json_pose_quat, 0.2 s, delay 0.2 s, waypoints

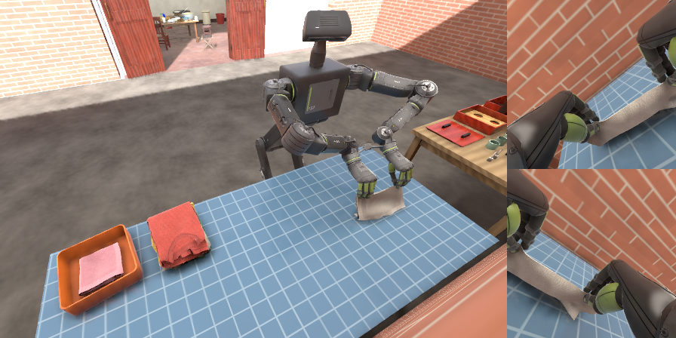R 507 -22 890, 41 -2 -91, 91 -6 41, 0, tips 15 37 125, 21 51 126, 4 51 126, -13 47 121, -28 49 109. L 519 140 892, 40 -2 -92, -91 6 -40, 0, tips 16 -41 124, 22 -55 127, 3 -50 125, -12 -47 122, -28 -49 110. Base. Camera 878 -704 1607, -67 31 -68, 42 91 0
{"right": {"position": [0.507, -0.022, 0.890], "rotation": [0.152, 0.715, 0.667, 0.146], "gripper": 0.000, "thumb": [0.015, 0.037, 0.125], "index": [0.021, 0.051, 0.126], "middle": [0.004, 0.051, 0.126], "ring": [-0.013, 0.047, 0.121], "little": [-0.028, 0.049, 0.109]}, "left": {"position": [0.519, 0.140, 0.892], "rotation": [0.141, -0.670, 0.713, -0.148], "gripper": 0.000, "thumb": [0.016, -0.041, 0.124], "index": [0.022, -0.055, 0.127], "middle": [0.003, -0.050, 0.125], "ring": [-0.012, -0.047, 0.122], "little": [-0.028, -0.049, 0.110]}, "base": [0.000, 0.000, 0.000]}

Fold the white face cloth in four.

{"right": {"position": [0.477, -0.020, 0.869], "rotation": [0.195, 0.704, 0.657, 0.186], "thumb": [0.019, 0.069, 0.109], "index": [0.019, 0.032, 0.116], "middle": [0.005, 0.042, 0.121], "ring": [-0.013, 0.048, 0.121]}, "left": {"position": [0.487, 0.141, 0.871], "rotation": [0.177, -0.662, 0.704, -0.188], "thumb": [0.019, -0.071, 0.109], "index": [0.019, -0.033, 0.117], "middle": [0.005, -0.043, 0.121], "ring": [-0.012, -0.046, 0.122]}, "base": [0.000, 0.001, 0.000]}
